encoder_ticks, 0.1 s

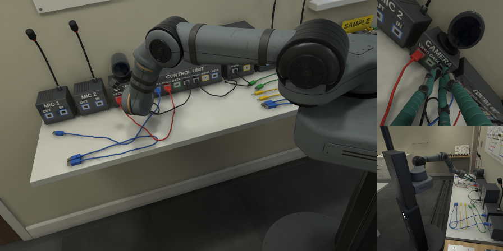R joints -56 59 83 68 81 -55 76, 740 -106 820, 54 -71 -45, 27 -36 89, 24. Torso joints 765. Base. Camera 134 632 1389, 38 -68 -63, -91 -40 -11
1412,2725,2995,2824,2965,1418,2912,24,765,0,0,2048

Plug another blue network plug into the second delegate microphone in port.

1407,2728,2991,2830,2967,1417,2912,24,765,0,0,2048
